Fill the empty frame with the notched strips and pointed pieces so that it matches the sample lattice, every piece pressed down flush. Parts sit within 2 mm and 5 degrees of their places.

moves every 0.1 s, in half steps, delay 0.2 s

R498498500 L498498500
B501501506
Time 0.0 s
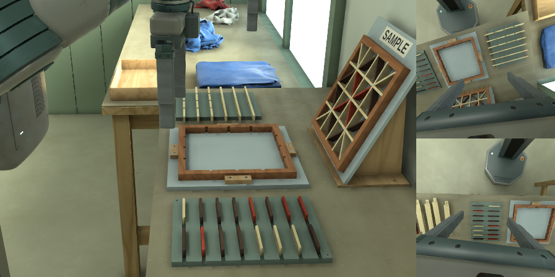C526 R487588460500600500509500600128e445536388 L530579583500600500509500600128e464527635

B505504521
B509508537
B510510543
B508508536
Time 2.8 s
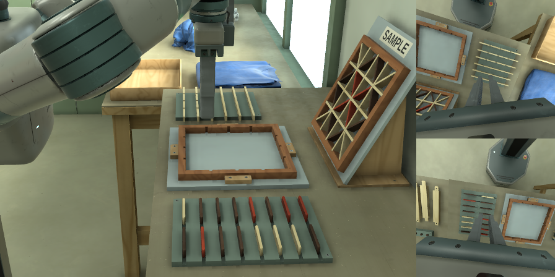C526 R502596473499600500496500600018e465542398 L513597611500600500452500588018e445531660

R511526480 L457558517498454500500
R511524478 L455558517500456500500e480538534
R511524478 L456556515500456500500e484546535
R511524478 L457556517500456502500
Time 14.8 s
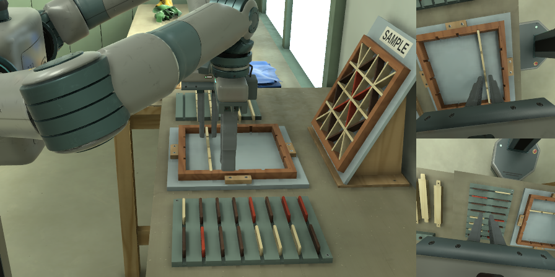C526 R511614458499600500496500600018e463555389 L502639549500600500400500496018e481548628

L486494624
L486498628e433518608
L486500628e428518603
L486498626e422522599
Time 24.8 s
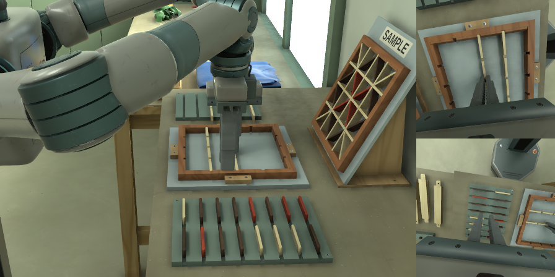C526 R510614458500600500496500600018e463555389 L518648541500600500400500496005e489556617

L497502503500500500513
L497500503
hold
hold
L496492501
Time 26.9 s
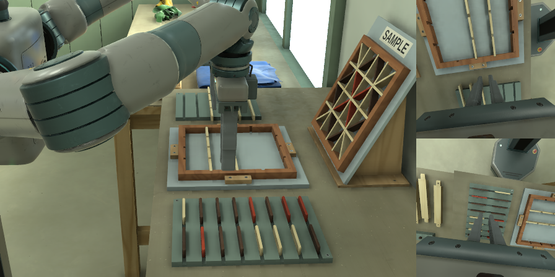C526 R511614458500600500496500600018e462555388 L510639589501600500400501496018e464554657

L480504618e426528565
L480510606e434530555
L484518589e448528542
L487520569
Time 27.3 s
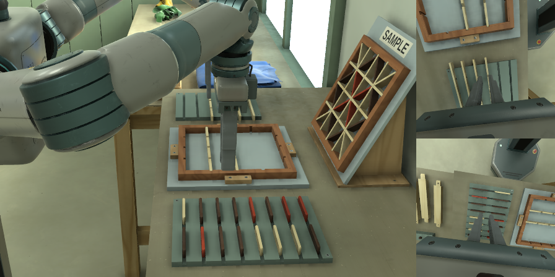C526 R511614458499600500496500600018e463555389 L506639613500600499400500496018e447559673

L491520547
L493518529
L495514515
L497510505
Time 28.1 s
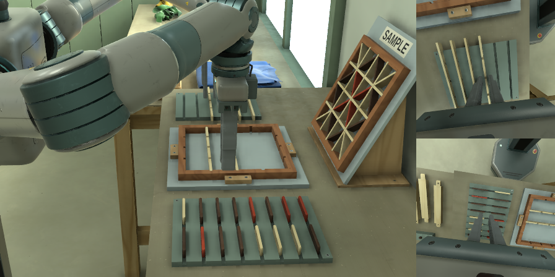C526 R511614458500600500496500600018e463555389 L504644623500600500400500496018e440564678

L498498500
L498498498
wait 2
L498510498
L498520498
L498526500
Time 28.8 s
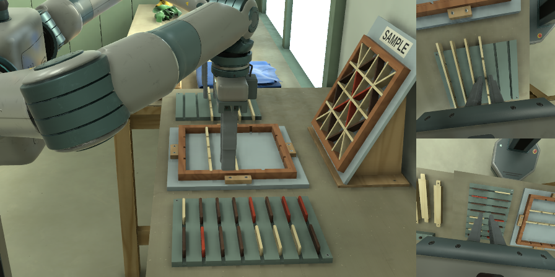C526 R511614458500600500496500600018e463555389 L505645623500600500400500496018e440564678

L498522500
L498514500
hold
hold
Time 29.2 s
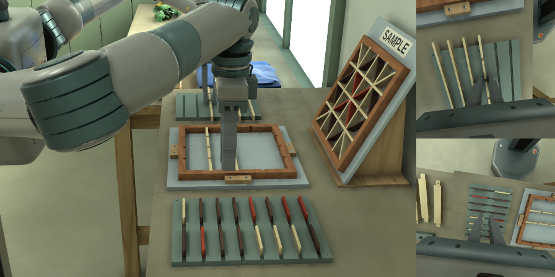C526 R511614458499600500496500600018e463555389 L505649623500600500400500496018e441566678

L498498500500500500482
hold
hold
hold
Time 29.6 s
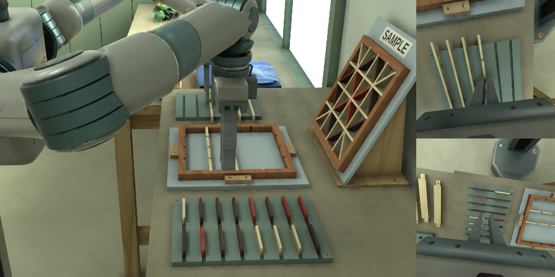C526 R511614458500600500496500600018e463555389 L505649623500600500400500496005e441566678

L498494500
L498478500
L498458498
L504450484
L509452467e526468477
L518464440
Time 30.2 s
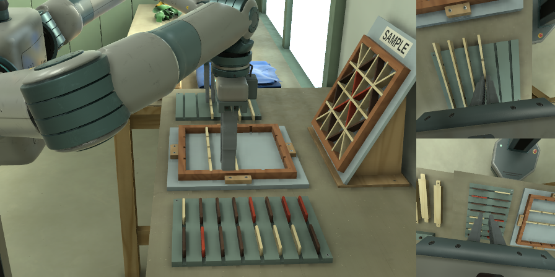C526 R511614458499600500496500600018e463555389 L505647623500600500400500496005e441565678

L526472420
L533482399
L538488386e589472424
L540494378e591472414
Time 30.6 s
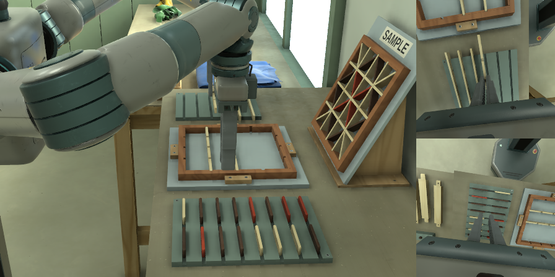C526 R511614458500600500496500600018e463555389 L508639613500600500400500496005e450558670

L541496374e590476408
L541496374e587484403
L539498373e582490402
L540500376e577492396
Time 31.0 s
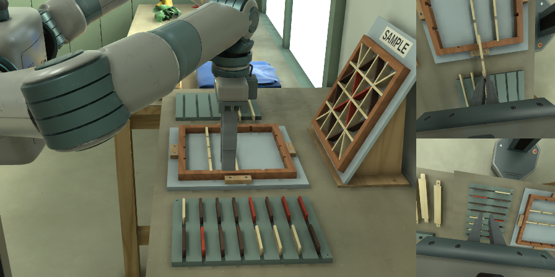C526 R511614458499600500496500600018e463555389 L515639595500600501400500496005e462555659

L540498376
L541498374498500500500
L540500376
L538502384
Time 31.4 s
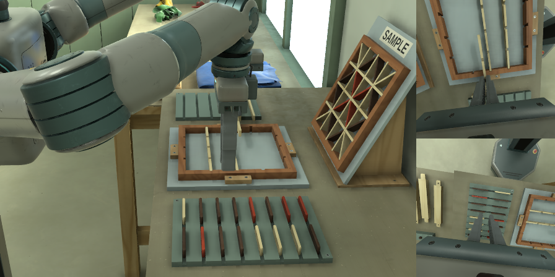C526 R511614458500600500496500600018e463555389 L522638573500600501400500496005e476552641

L534506395e545508399
L528510414
L521510433
L514512454
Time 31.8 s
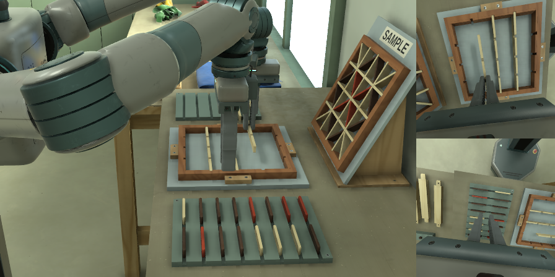C526 R511614458500600500496500600018e462555389 L529639552499600500400499496005e486553623

L508512473
L503508486
L501504496
hold
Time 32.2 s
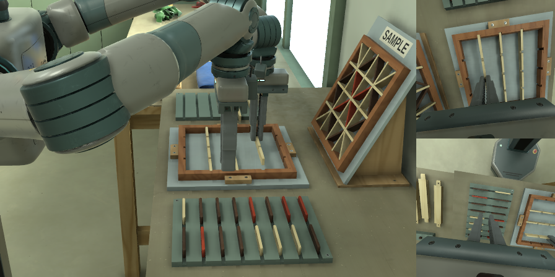C526 R511614458500600500496500600018e462555389 L533642542500600500400500496005e490555613

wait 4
L497498503
L497498505
hold
hold
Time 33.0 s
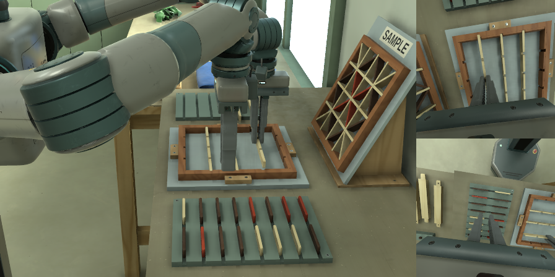C526 R511614458499600500496500600018e462555389 L533642541500600500400500496005e490556613

L498498502
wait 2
L498500502502500500500
L497502503
L497508503
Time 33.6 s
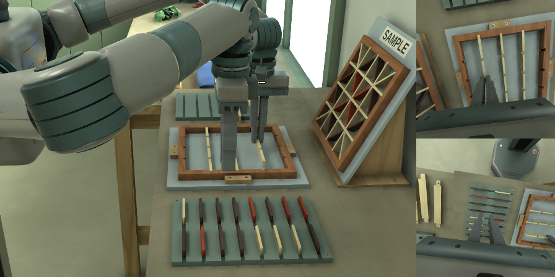C526 R511614458499600500496500600018e462555389 L533642542500600500400500496005e490556613

L498512502
hold
L498504502
hold
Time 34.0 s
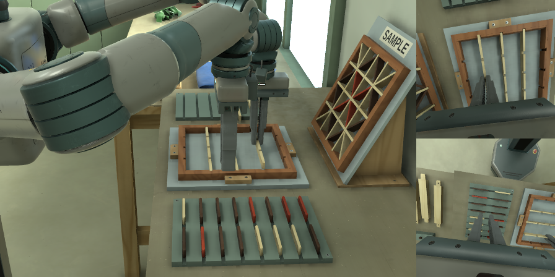C526 R511614458499600500496500600018e462555389 L533644542500600501400500496005e490556612

hold
L497502493
L499502485
L500502484
L499502487496500499500
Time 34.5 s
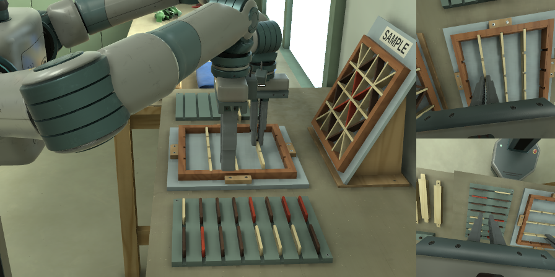C526 R511614458500600500496500600018e462555389 L533644541500600501400500496005e490556612

L499502494
L498504500
L498512502
L498520502
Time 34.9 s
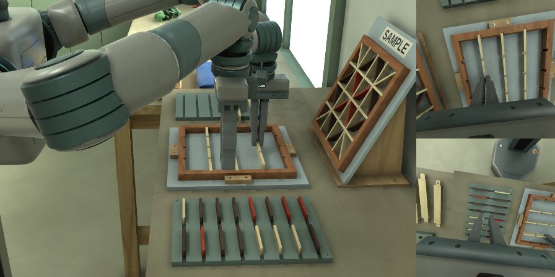C526 R511614458500600500496500600018e463555389 L533644541500600501400500496005e491557612

L498526502498500500500
L498528500
L498528500
L498526500
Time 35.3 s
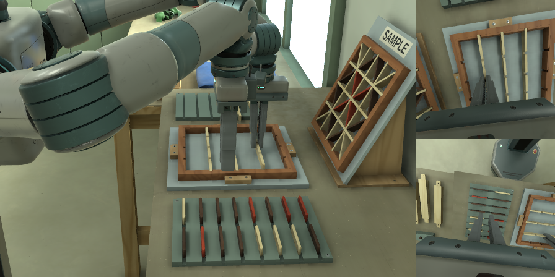C526 R511614458500600500496500600018e462555388 L533646542500600499400500496005e491558613

L498524500
L498522500
hold
hold
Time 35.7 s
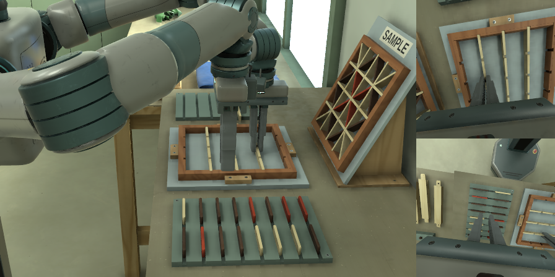C526 R510614458500600500496500600018e463555389 L533648541500600501400500496005e491559612

hold
L498510502
L498504502498500500513
L498502502
hold
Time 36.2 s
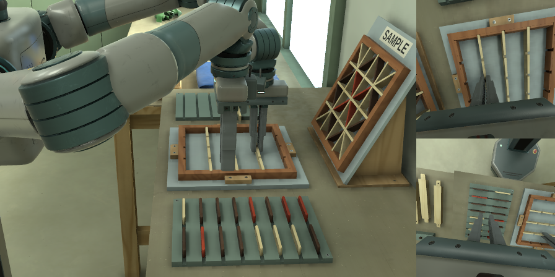C526 R511614458499600500496500600018e463555389 L533649541500600501400500496018e491560612

hold
L496490501500500500500
L498478502
L499462504
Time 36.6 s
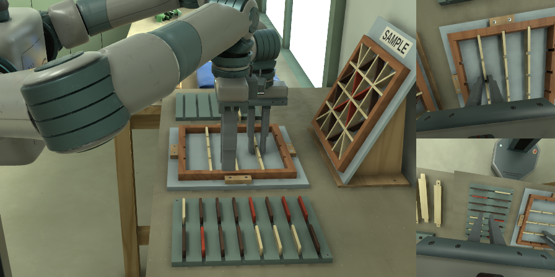C526 R511614458500600500496500600018e462555389 L533649541500600500400500496018e491559613

L500454516
L500456535e486476524
L499466561
L500476582
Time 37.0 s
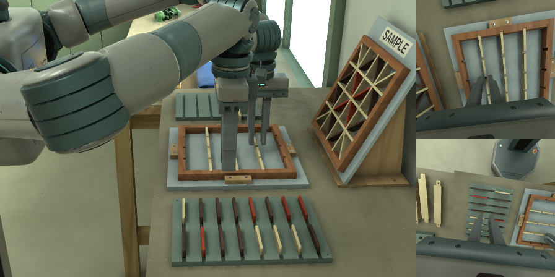C526 R511614458499600500496500600018e462555389 L533643543500600500400500496018e490557613

L501484603
L502490617
L502494626
L502498628e458508585
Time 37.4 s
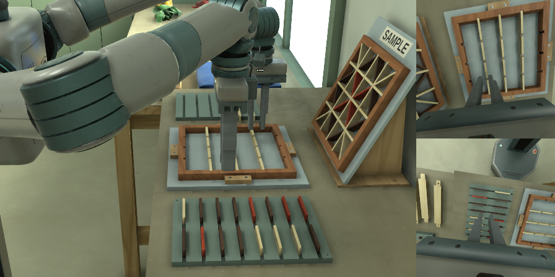C526 R511614458499600500496500600018e462554389 L534639560500600500400500496018e484554628

L502498628e458508579
L502498628e456510576
L502498628e455514574
L500500627e456516568
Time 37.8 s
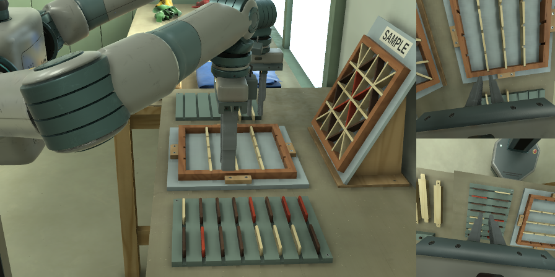C526 R511614458499600500496500600018e462555388 L534638579500600500400500496018e478555639

L500506619e460518559
L501510607
L501516588
L501520570
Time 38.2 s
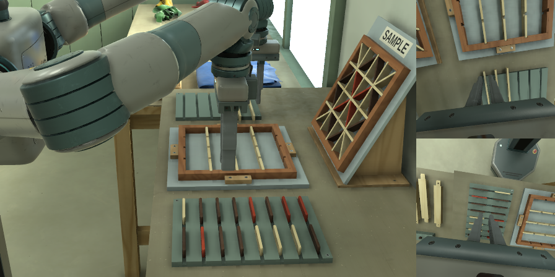C526 R511614458500600500496500600018e462555388 L535639602500600500400500496018e468558655

L499522549
L499520531
L498514516
L499508506
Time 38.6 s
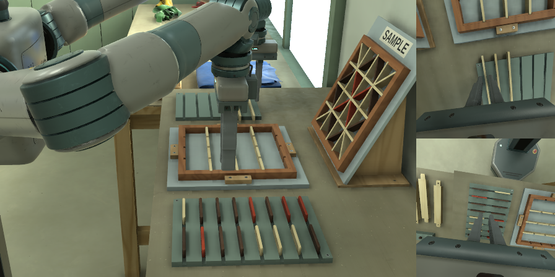C526 R511614458500600500496500600018e462555388 L535643612500600500400500496018e465561659

hold
hold
hold
hold
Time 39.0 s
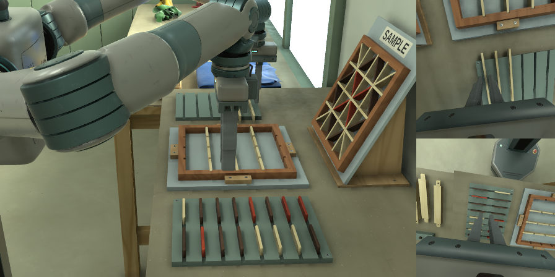C526 R511614458500600500496500600018e462555389 L535644613500600500400500496018e465562660

hold
L498498498
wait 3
L497506514
L496512526
L496520536
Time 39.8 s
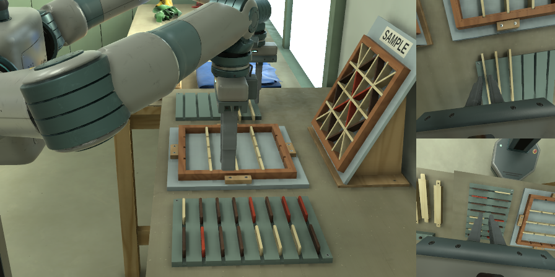C526 R511614458500600500496500600018e462555389 L535644613500600500400500496018e465562660

L496522534
L496518526
L498512516
L498506508
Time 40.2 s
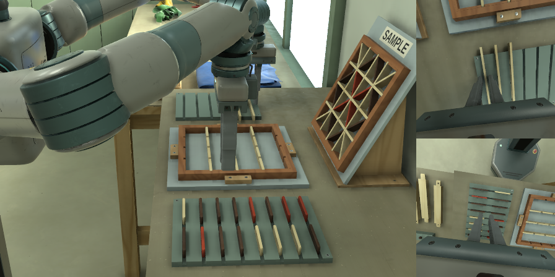C526 R511614458500600500496500600018e462555389 L535648618500600500400500496018e463564662

hold
hold
L498498500500500500482
hold
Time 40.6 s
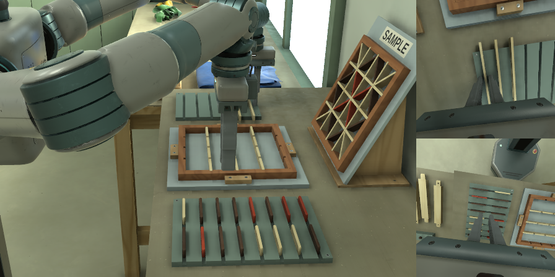C526 R511614458500600500496500600018e462555389 L535649620500600500400500496018e462565663

hold
hold
L498494500
L498478500
L497460497
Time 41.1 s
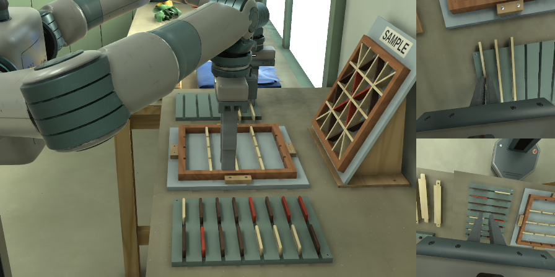C526 R511614458499600500496500600018e462555389 L535649620500600500400500496005e462566663

L494450488500504500500e500474492
L491452475500512500500
L487462456500522500500
L485472439500528500500
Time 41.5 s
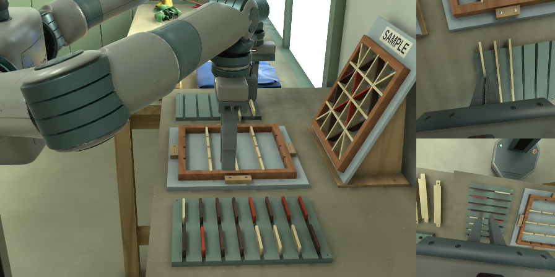C526 R511614458499600500496500600018e462555389 L535644619500600500400500496005e462563663

L482482424500536500500
L479488413500540500500
L477492409500544500500e533490462
L476496406500544502500e534490458
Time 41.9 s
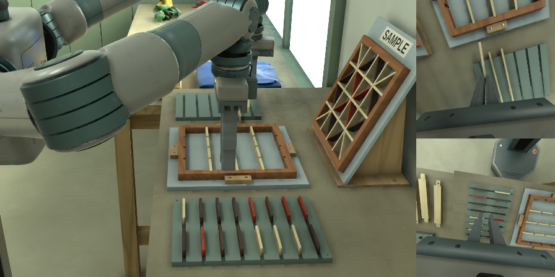C526 R511614458499600500496500600018e462555389 L533639610500600500401500512005e464560660

L476498406500546502500e537492455
L476498404498546502500e537498455
L478498405498546500500e538496451
L478498407498544500500
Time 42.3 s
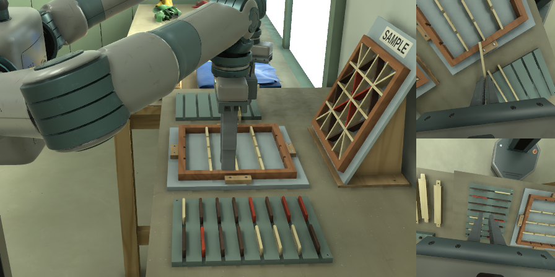C526 R511614458499600500496500600018e463555389 L529639594500600501407500538005e469558653

L476498406500544500500
L476498406500544500500
L476498406500546500500
L478498407498546500500
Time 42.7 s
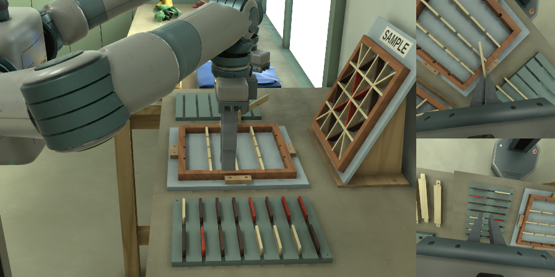C526 R511614458499600500496500600018e463555389 L526639578500600500421500561005e475557645

L478498407498544500500e535498436
L476500406498544500500e534496432
L476498406500544500500
L476498406500546500500
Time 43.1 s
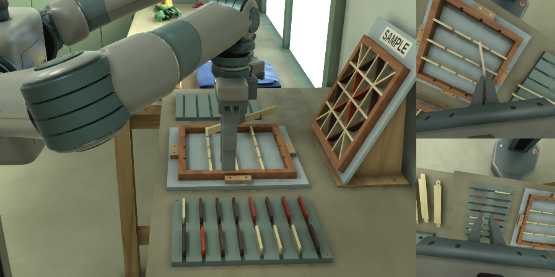C526 R511614458499600500496500600018e463555389 L521639559500600500443500582005e483556632

L478498407498546500500
L477500409498544500500
L478502415498542500500
L480506424500538500500
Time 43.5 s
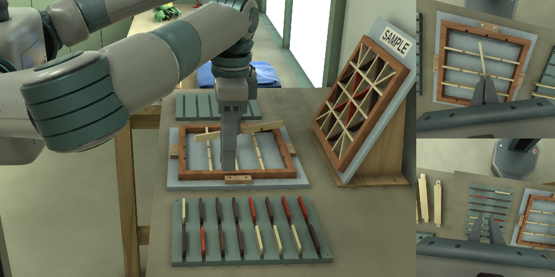C526 R511614458499600500496500600018e462555389 L518639543500600500468500595005e488556619

L483508437500532500500
L487512450498524500500e514510454
L489512467498516500500
L492512480498510500500
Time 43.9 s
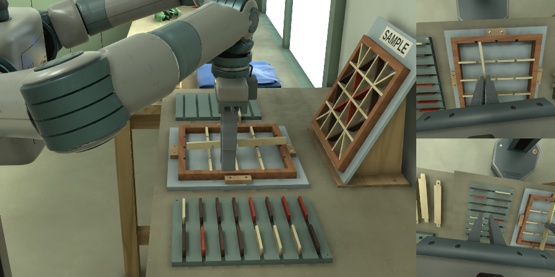C526 R511614458500600500496500600018e462555389 L515640531500600500488499599005e491558611

L496508491
L497506497
hold
hold
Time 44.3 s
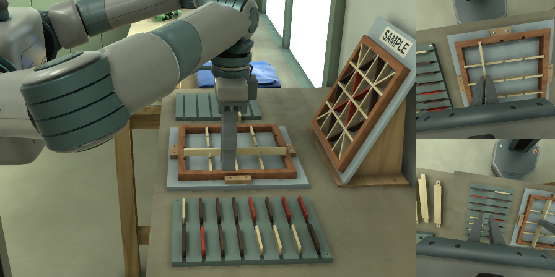C526 R511614458500600500496500600018e463554389 L514642526500600500495500600005e492559607

hold
hold
hold
L499498504
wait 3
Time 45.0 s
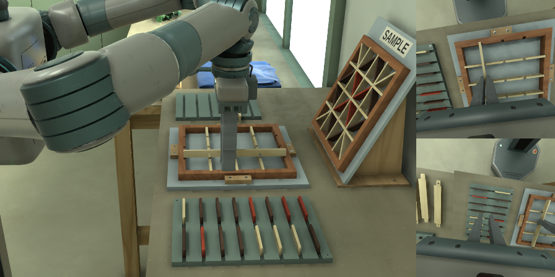C526 R511614458499600500496500600018e463554389 L514642526500600500495500600005e492559607

L499500504500502498500
L499502504
L499506504
L500510502500500498500
hold
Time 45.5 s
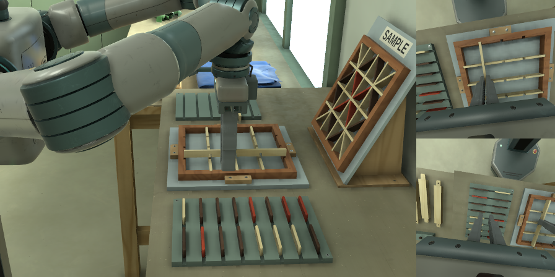C526 R511614458499600500496500600018e463554389 L514643526500600500496500600005e492559607

L498504502
hold
hold
L487502501
L480502500
